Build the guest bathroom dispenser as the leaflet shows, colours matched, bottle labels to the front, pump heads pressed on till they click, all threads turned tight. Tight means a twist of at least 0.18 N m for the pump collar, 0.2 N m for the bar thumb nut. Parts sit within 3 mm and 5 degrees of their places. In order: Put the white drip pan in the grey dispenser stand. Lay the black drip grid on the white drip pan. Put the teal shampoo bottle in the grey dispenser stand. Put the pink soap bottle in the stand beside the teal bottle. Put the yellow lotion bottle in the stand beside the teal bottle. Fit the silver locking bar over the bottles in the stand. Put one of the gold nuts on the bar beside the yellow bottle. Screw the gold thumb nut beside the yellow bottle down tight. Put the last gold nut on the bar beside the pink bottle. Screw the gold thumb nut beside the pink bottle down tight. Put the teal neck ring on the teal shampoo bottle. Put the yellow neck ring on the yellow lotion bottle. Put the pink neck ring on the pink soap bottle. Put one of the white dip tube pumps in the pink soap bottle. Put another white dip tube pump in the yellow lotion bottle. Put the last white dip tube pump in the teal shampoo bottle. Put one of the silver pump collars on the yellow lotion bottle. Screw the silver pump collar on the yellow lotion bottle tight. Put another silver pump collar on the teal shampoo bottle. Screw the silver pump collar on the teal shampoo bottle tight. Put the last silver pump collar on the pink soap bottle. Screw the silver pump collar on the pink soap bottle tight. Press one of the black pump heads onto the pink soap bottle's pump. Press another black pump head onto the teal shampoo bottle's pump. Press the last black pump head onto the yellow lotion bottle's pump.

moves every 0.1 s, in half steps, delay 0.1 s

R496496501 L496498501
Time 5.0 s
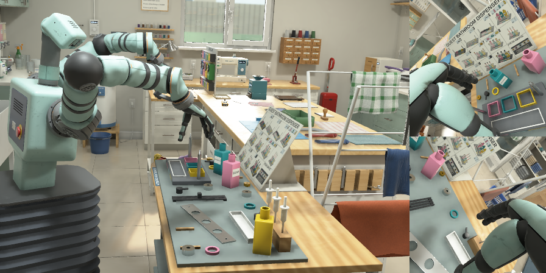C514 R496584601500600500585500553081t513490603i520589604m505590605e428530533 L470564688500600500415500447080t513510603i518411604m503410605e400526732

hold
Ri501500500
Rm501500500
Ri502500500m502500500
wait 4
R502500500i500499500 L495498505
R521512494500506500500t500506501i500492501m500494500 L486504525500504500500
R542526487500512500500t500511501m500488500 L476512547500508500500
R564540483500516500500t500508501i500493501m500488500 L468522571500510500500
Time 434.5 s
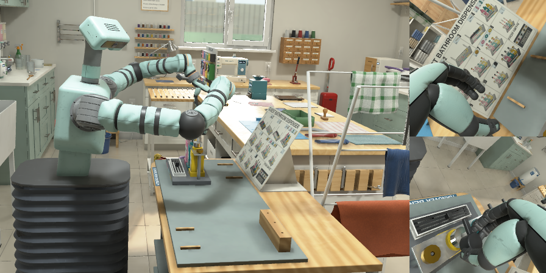C514 R502599696499600500440499580017t512524604i520553605m505553605e492575616 L504587755500600500402500519039t513487604i520435605m505435605e423559803

R484500523500482500500
R492516510
R496514501502498500500t501516495i499493498
Rt501513496i499494498m500492497
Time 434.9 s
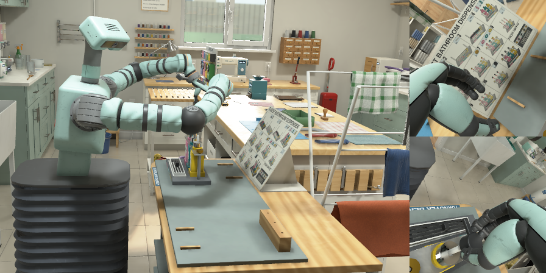C514 R499600701499600500432499573017t512524604i520553605m505553605e492576621 L504587756500600500402500519039t513487604i520435605m505435605e423559803

hold
R498496498
hold
R497500496502504498500
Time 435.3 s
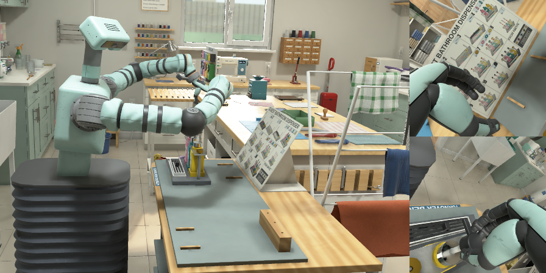C514 R499601701499600501432499573017t512523604i520553605m506553605e492576621 L504587755500600500402500519039t513487604i520435605m505435605e423559803

R497504494505510495500
R497504494505510495500
R497504496504508497500
R497504496502504498500
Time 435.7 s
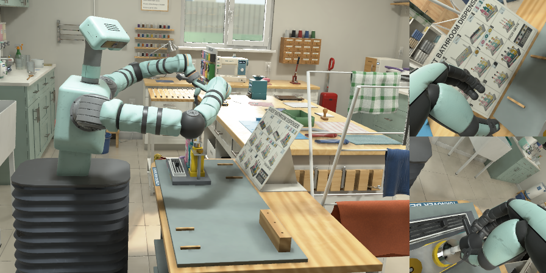C514 R499602701501600503436499577017t512523604i520553605m506553605e492578618 L504587755500600500402500519039t513487604i520435605m505435605e423559803

R498504498
R498504498
R497504496
R499502496
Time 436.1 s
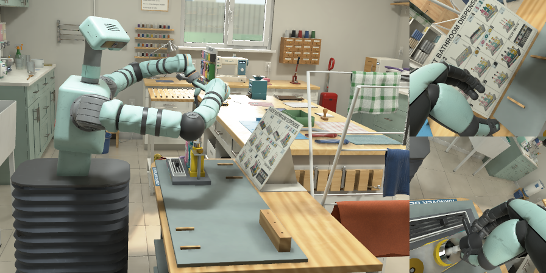C514 R499604701502600504437499578017t512523604i520553605m506553605e491579617 L504587755500600500402500519039t513487604i520435605m505435605e423559803

Rt502515496
Rt502517495i499493498m499491497
Rt502519494i499492498m499490496
R498500498t502520493i499492497
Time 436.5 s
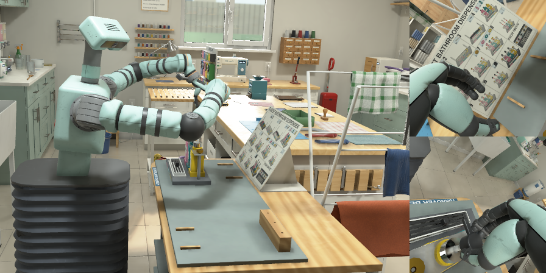C514 R499604701502600504437499578017t512523604i520553605m505553605e491580617 L504587755500600500402500519039t513487604i520435605m505435605e423559803

R498506498
R498512498
R498516498
R498518498
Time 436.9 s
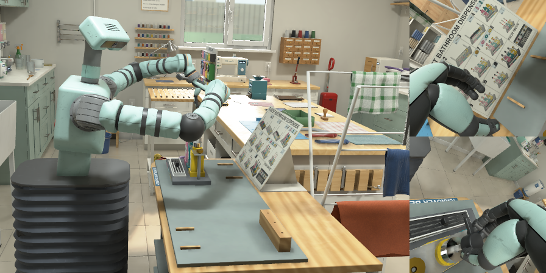C514 R499605701503600504437499578016t513524604i520552604m505553605e491580617 L503587755500600500402500519039t513487604i520435605m505435605e423559803

R498516498
hold
R500504498
R500500498
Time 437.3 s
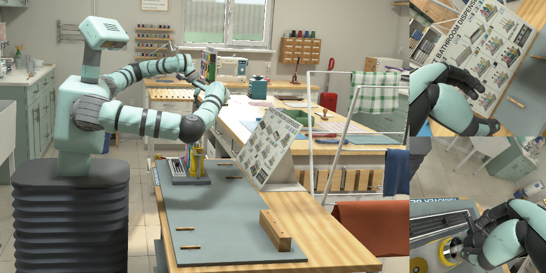C514 R498606701503600504437499578015t513524604i520551604m505552605e491582617 L503587755500600500402500519039t513487604i520435605m505435605e423559803

R500498498
R498496498
R498496498
hold
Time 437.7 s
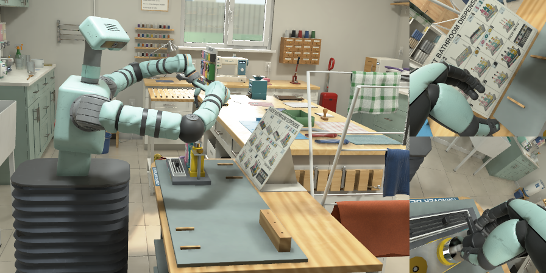C514 R499606701503600504437499578015t513524604i520551604m505553605e491581617 L504587755500600500402500519039t513487604i520435605m505435605e423559803

Rt500512497i499497500m500492497
hold
Ri499496499
hold
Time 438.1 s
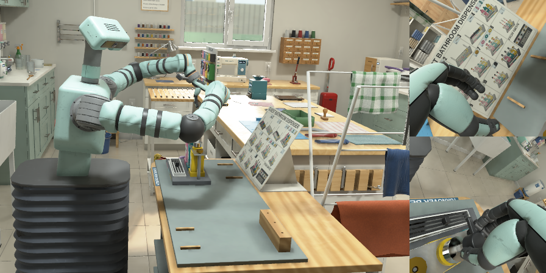C514 R499606701502600504437499578016t513524604i520552605m505553605e491581617 L504587755500600500402500519039t513487604i520435605m505435605e423559803

hold
R498494498
hold
hold
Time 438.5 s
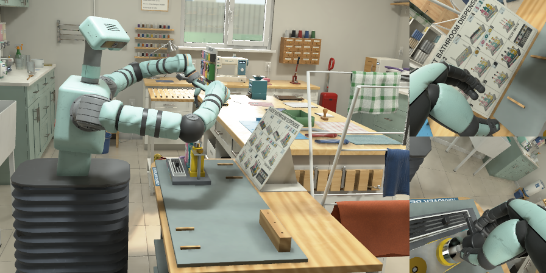C514 R499605701502600503437499578016t513524604i519551605m505553605e491581617 L504587755500600500402500519039t513487604i520435605m505435605e423559803

R497496496
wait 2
Rt499513496
hold
R499496496
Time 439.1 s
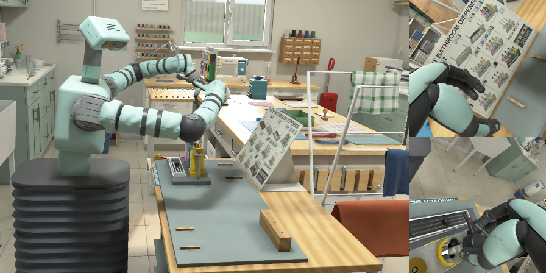C514 R499605701502600504437499578016t513524604i519551605m505553605e491581617 L504587755500600500402500519039t513487604i520435605m505435605e423559803

hold
hold
R497498496
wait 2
R497504496
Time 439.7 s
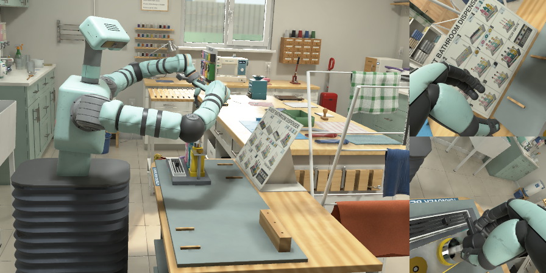C514 R499605701502600504437499578016t512524604i519551605m505553605e491581617 L504587755500600500402500519039t513487604i520435605m505435605e423559803

R497510496
R499514496t500514496
R500518498t501516495i499496499m500491496
R500516498t502518494i499495498m500490496
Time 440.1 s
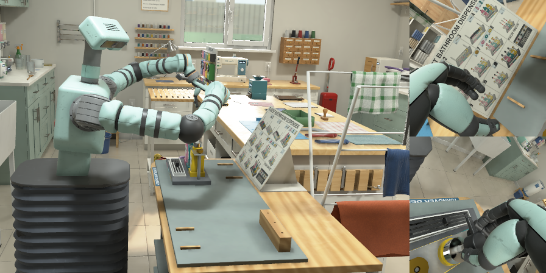C514 R498606701503600504437499578015t511524604i519551604m505553605e491581617 L503587755500600500402500519039t513487604i520435605m505435605e423559803

Rt502519494
R500496498t501515495i499494498m500490496
R496486499t502510496i500496499m500494498
R496484499t501509497
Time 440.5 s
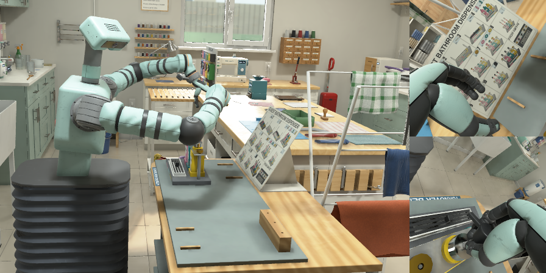C514 R499608701502600503437499578000t513534601i519547603m505548603e491583617 L504587755500600500402500519039t513487604i520435605m505435605e423559803

R496484499t501511496i500496499m499493497
Rt500512496m499492497
Ri499496499
R497492496t500513495i499496499
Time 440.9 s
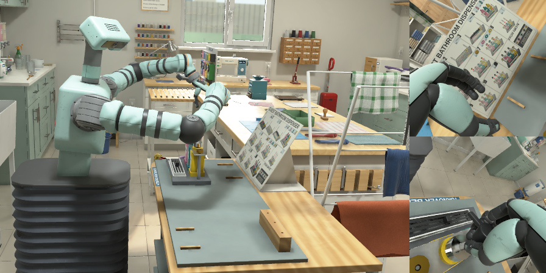C514 R499607701502600503437499578000t514534602i519545603m505546604e491582617 L504587755500600500402500519039t513487604i520435605m505435605e423559803

Rt500514494i499495499m500492496
Rt499512495m500493497
R497496496t499508497i500497500m501495498
Rt498506498m501497499
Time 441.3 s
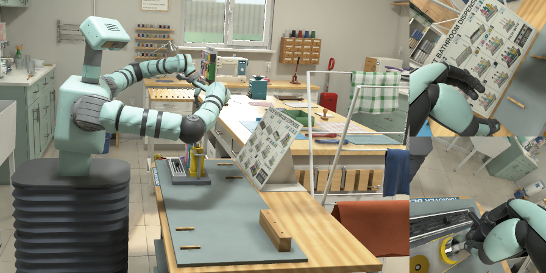C514 R499607701502600503437499578000t514534603i519546604m504545604e491581617 L504587755500600500402500519039t513487604i520435605m505435605e423559803

R497494496t498505499i500498500
R497492496t498504498i500498499m500498499
R497488496t498504499i500499500
R497484496t499505498i499498499m500496498
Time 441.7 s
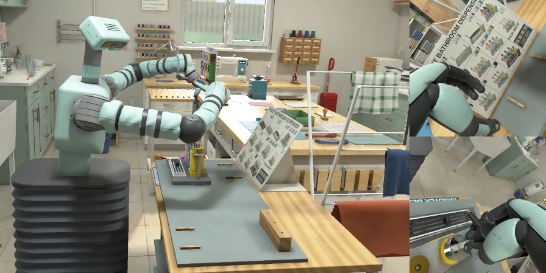C514 R499606701502600503437499578001t513533603i520546605m506546605e491581617 L504587755500600500402500519039t513487604i520435605m505435605e423559803

R497484496m500496499
R498484498t501503499i499497499m500499500
R498482498t501501500i500499500
R497482496t501498501
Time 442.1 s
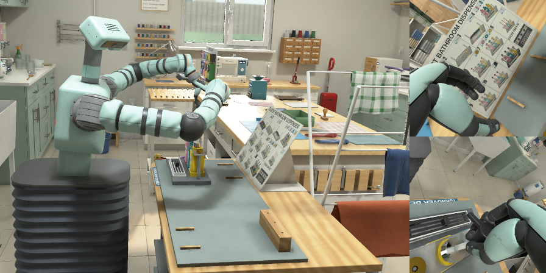C514 R499603701502600504437499578000t511534602i519546604m506543604e492579617 L504587755500600500402500519039t513487604i520435605m505435605e423559803

R499488496
Rt501500500i500499500
R498496498
hold
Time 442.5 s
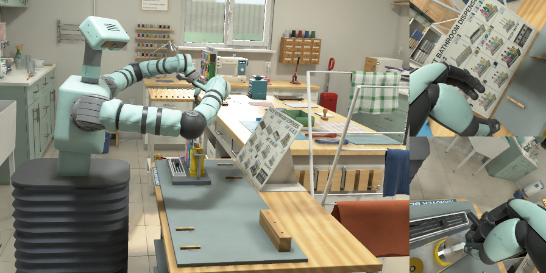C514 R499601700502600504437499578000t512532603i519546605m505543604e492578617 L504587755500600500402500519039t513487604i520435605m505435605e423559803

R497496494
R501496471499502504500
R505496448498504511500
R507496436498504514500
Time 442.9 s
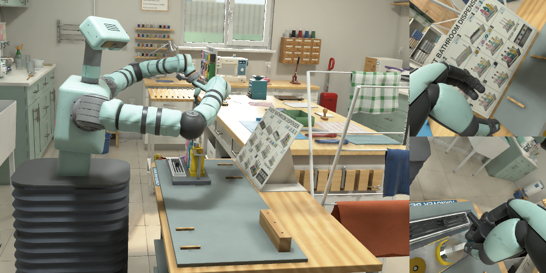C514 R499601697500600503438498578000t512532603i520546605m505543604e492578612 L504587756500600500402500519039t513487604i520435605m505435605e423559803

R506496430498504514500t501501500
R506498430496504515500
R506502432496504515500t501502500
R507510434496504515500t501503499i500498499m500499500
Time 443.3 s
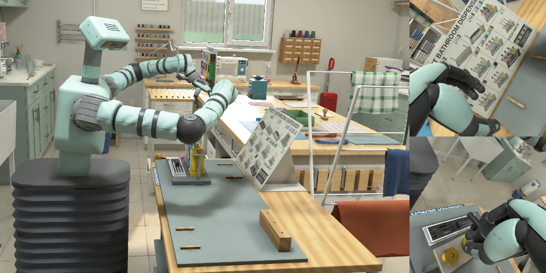C514 R501601684491600502441493580000t513532603i520546605m505543604e490579603 L504587755500600500402500519039t513487604i520435605m505435605e423559803

R505520436497504517500t501504499
R506528440496504515500i499497499
R505536446496504513500t500502500i499498500
R502546453496504513500t501500500i500499500
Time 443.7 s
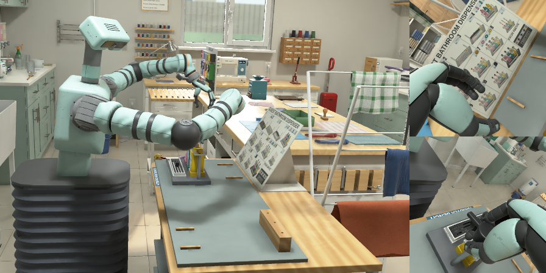C514 R503605670479598500445488582000t513534603i520545604m505543604e488581593 L504587755500600500402500519039t513487604i520435605m505435605e423559803

R501552461498502511500
R501556471497502507500
R501562480497502505500t500502500
R498564488
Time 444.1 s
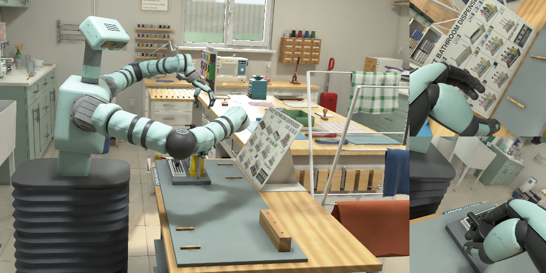C514 R503617661472596499448486584000t513532604i520545605m505543604e485587588 L504587755500600500402500519039t513487604i520435605m505435605e423559803

R497564494
R499562496
R500562498
R498562498
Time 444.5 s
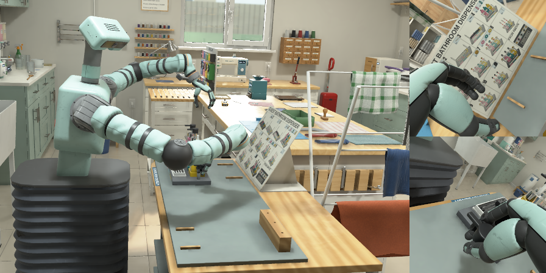C514 R504632660470595498448486584000t513532604i520546605m505543604e482596589 L504587755500600500402500519039t513487604i520435605m505435605e423559803

R498558498
R498542498
R498528498t501503499i499497499m500499500
R498520498
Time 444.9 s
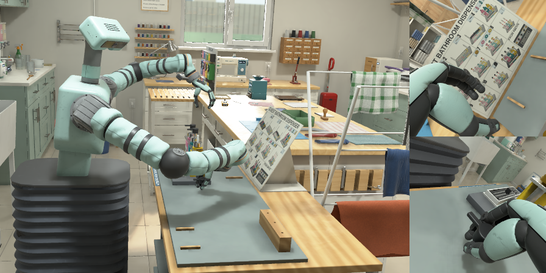C514 R504646659470595498448486584000t513532604i520546605m505543604e480603591 L504587755500600500402500519039t513487604i520435605m505435605e423559803

R498518498i499498500
hold
hold
hold
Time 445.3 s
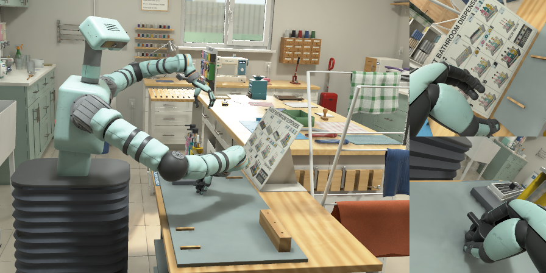C514 R504649659471596498448486584000t513532604i520546605m505542604e480605591 L504587755500600500402500519039t513487604i520435605m505435605e423559803

hold
R498498498m500501500
R498500498t500501500i500499500m500501500
Rt500499500i500501500
Rt500498500i500501500m500501500
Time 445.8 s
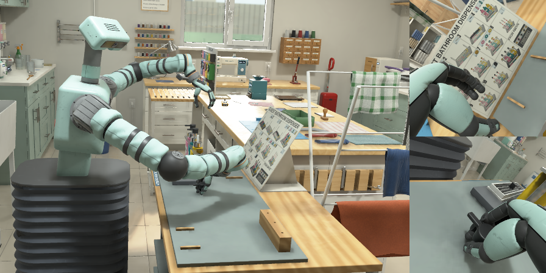C514 R504649659471596498448486584000t513532604i520546606m505542604e480605591 L504587755500600500402500519039t513487604i520435605m505435605e423559803

Rt500497500i500502500m500502500
R498498500t500496500i500503500m500503500
Rt500492501i500507500m500509501
R498496498t500484501i500511500m500515501
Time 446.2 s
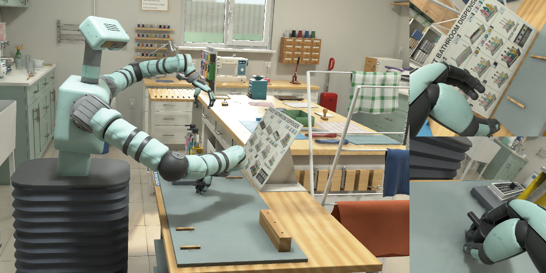C514 R504649660471596498448486584002t513531603i520548606m505544604e480605591 L504587755500600500402500519039t513487604i520435605m505435605e423559803

Rt500476500i500515500m500519501
R500496498t500474499i500513500m500516501
Rt499476498
R497498496t499482498
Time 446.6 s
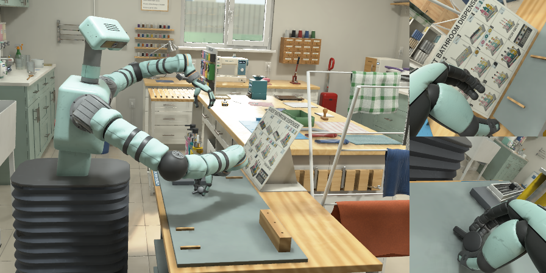C514 R504649660471596498448486584035t514515604i520563606m506562605e480604591 L503587755500600500402500519039t513487604i520435605m505435605e423559803

R497498496t499487499
Rt499493500
Rt499498501
Rt498501501
Rt498503500
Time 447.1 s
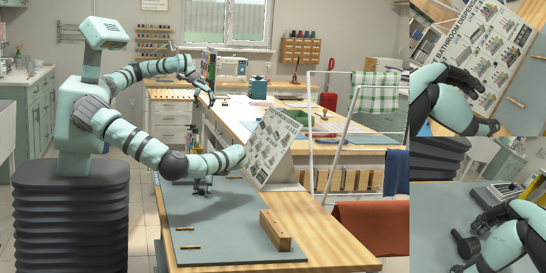C514 R504648660471596498448486584053t514501603i520566606m506566605e480604591 L503587755500600500402500519039t513487604i520435605m505435605e423559803

Rt498504500
Rt498505500
Rt498507500
Rt498508500
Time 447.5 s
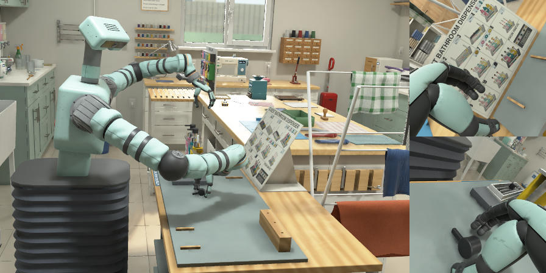C514 R504648659471596498448486584051t513503604i520566606m506566605e480604591 L504587755500600500402500519039t513487604i520435605m505435605e423559803

Rt498508500
R496486501t498508500
R498462500t499507500
R498446498t500503501
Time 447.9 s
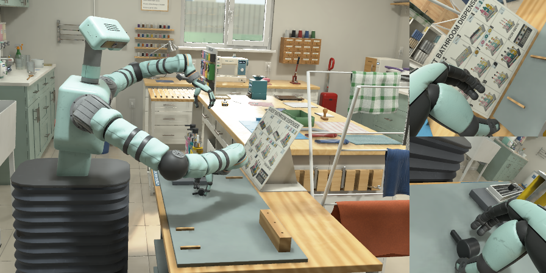C514 R504646659471596498448486584042t511512604i520566606m506566605e480604591 L504587755500600500402500519039t513487604i520435605m505435605e423559803

R498448498t501500501
R498460498
R498480498t501499500
hold
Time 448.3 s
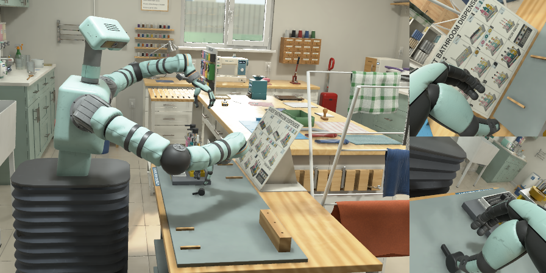C514 R504637659471596498448486584041t512512605i520567606m506566605e481599589 L504587755500600500402500519039t513487604i520435605m505435605e423559803

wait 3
Ri500501500
Rt500495501i499506501m499493498
Rt500487501i496514501m499480485
Rt500481500i495519499m499473469
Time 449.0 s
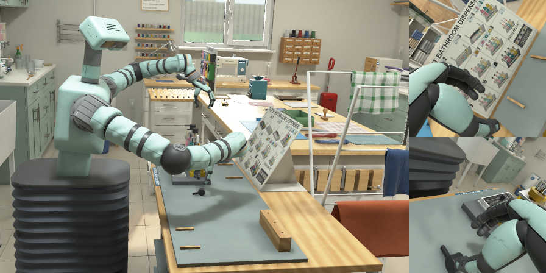C514 R504637659471596498448486584044t512510605i519570606m505563604e482598589 L504587755500600500402500519039t513487604i520435605m505435605e423559803

Rt501482498i495516497m500479464
Rt500489498i496509497m501489475
hold
Rm501498494
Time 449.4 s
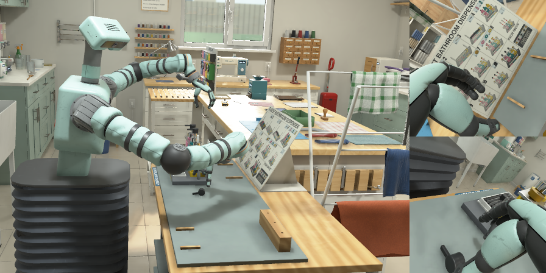C514 R504637659471596498448486584059t513491604i513588604m505537568e482598589 L504587755500600500402500519039t513487604i520435605m505435605e423559803

Rt500499500m500500496
R498492498500504500500t500504501i500495501
R497484496502510498500t500510501i500489501
R497482496502518498500t500513501i500488501m500500499
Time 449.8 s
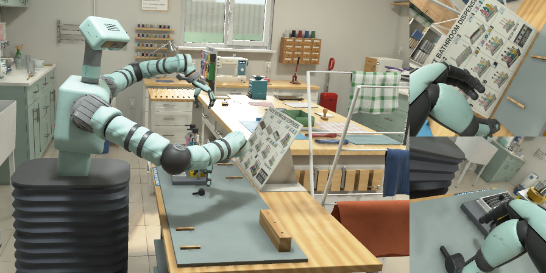C514 R504636659471596499450486585057t513491604i513584605m505536563e481598589 L504587755500600500402500519039t513487604i520435605m505435605e423559803

R497486494502528498500i500491499
R499492494503534495500t500508499i500492499
R499496492503534495500t500505499i500496500
R497498492504534497500t500508499i500495500
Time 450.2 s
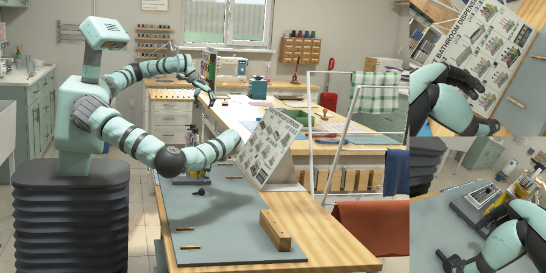C514 R504634659474596506469486594037t513504605i513571605m505536562e478599581 L504587755500600500402500519039t513487604i520435605m505435605e423559803

R497498494504536499500t500501500
R497500494504536499500t500504500i500492500m500500498
R497500494504534499500i500498500m500501500
R497500494504534499500i500498500m500500501
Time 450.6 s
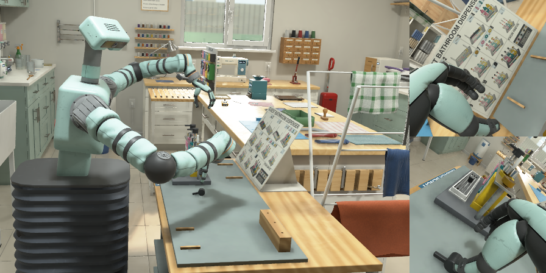C514 R504634658478596515495484599030t513509605i513565605m505536561e472600573 L504587755500600500402500519039t513487604i520435605m505435605e423559803

R497500494506534501500t500503500i500502500m500500501
R497500494506536501500t500502500
R497502494504536501500
R497502494507534503500
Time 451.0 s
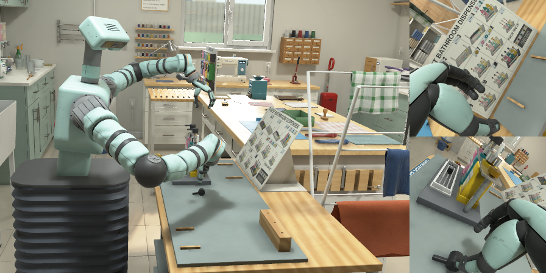C514 R504635657483596524522480595027t513512605i513566605m505537562e465601566 L504587755500600500402500519039t513487604i520435605m505435605e423559803

R497500494507534505500
R497500494507534505500
R497502494507534505500
R497502494507534505500
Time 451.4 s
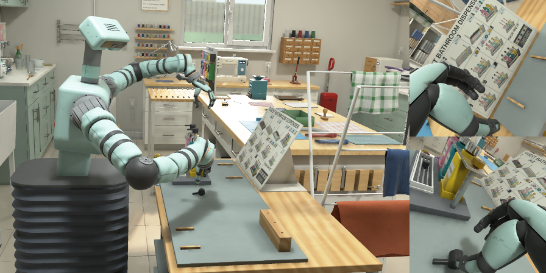C514 R504636656487594532547477585027t513512605i513566605m505537562e460601561 L504587755500600500402500519039t513487604i520435605m505435605e423559803

R497500494507534507500
R497500496509534507500
R497500496510532508500
R497502494510532508500
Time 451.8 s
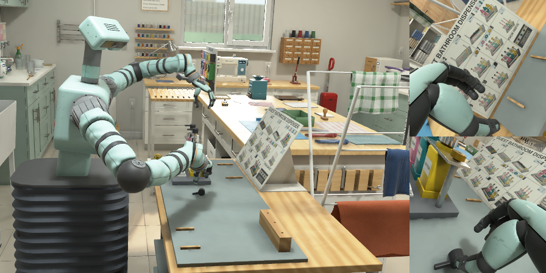C514 R504636655491591541569476568027t513512605i513567605m505537562e455602558 L504587755500600500402500519039t513487604i520435605m505435605e423559803

R497502494510534508500
R497502496510532510500
R497500496510532512500
R497500494510532512500
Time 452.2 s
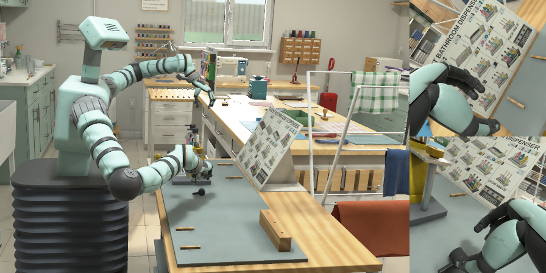C514 R504637655495587549585478547027t513512605i513567605m505537562e450609558 L504587755500600500402500519039t513487604i520435605m505435605e423559803

R497502494510532512500
R497502496510532512500
R499502496512530512500
R499502494512530512500
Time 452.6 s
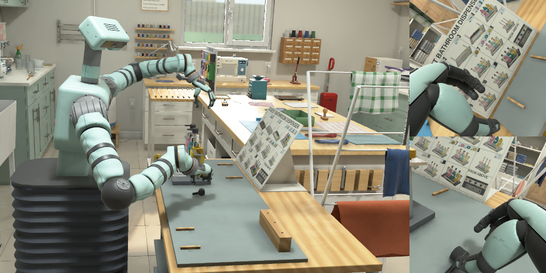C514 R504638654500582557596484523027t513512605i513567605m505537562e444617560 L504587755500600500402500519039t513487604i520435605m505435605e423559803

R497504494511530514500
R497504496511528516500
R497506496513526514500
R497510496510522512500
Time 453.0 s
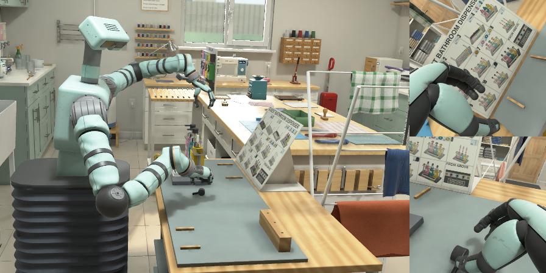C514 R504639653504576565600496498027t513512605i513567605m505537562e438625565 L504587755500600500402500519039t513487604i520435605m505435605e423559803

R498516498505512507500
R498516498503506504500
hold
hold
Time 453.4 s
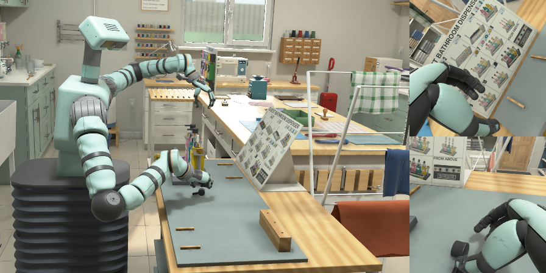C514 R504642653505574567600501492027t513512605i513567605m505537562e436628566 L504587755500600500402500519039t513487604i520435605m505435605e423559803

R498498500
hold
R499504504500498500500t500505500i500495500
R500516514500496500500
R500522522500496500500i500495500
